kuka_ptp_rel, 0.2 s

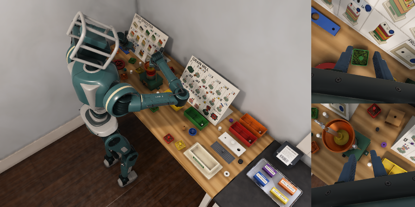R joints 79 28 -79 109 -113 75 35, 473 1 241, 34 34 -87, 71 -71 0, 31. L joints 90 69 -115 100 -121 48 70, 514 409 111, 46 11 -88, 38 -92 8, 45. Torso joints 492. Base. Camera -276 -902 1371, 38 48 -79, 78 -63 0

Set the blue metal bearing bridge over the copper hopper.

R: PTP_REL {A1 -2.64, A2 7.61, A3 0.21, A4 1.77, A5 0.58, A6 -3.23, A7 -5.54}
L: PTP_REL {A1 -1.59, A2 -2.64, A3 1.03, A4 -7.49, A5 3.30, A6 4.24, A7 9.18}
